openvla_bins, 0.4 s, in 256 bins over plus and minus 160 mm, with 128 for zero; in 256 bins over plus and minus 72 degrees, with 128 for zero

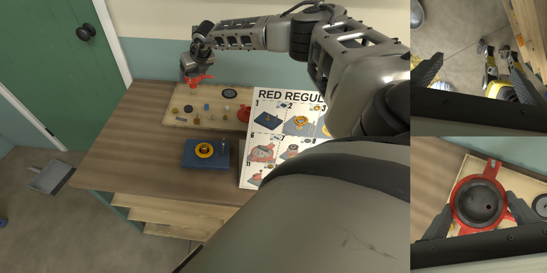R -47 -246 725, -23 19 95, 89 -35 29, 84. L -375 110 32, 0 63 77, 76 -50 41, 110. Base. Head -41 51. Camera 1341, 0 -63 -77

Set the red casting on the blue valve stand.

140 180 79 128 127 127 172 128 128 128 128 128 128 255 128 128 128 128 128
